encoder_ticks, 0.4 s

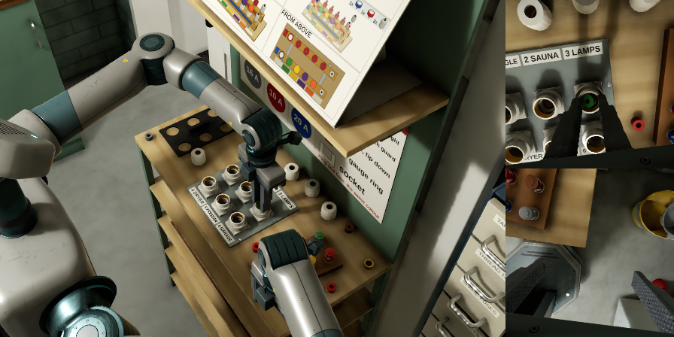R joints 104 68 -90 140 -76 94 -104, 387 -314 114, -1 0 -100, -5 -100 0, 128. L joints 93 14 -91 99 -87 89 -99, 564 -19 55, 0 0 -100, -5 -100 0, 25. Torso joints 640. Base. Camera 54 -696 1202, 37 52 -77, 81 -59 -1
3229,2820,1029,3646,1180,3123,865,128,3110,2212,1010,3171,1056,3061,926,25,640,0,0,2048

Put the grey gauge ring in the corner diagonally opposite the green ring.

3229,2819,1030,3647,1180,3123,866,128,3117,2229,1015,3188,1064,3067,926,40,640,0,0,2048
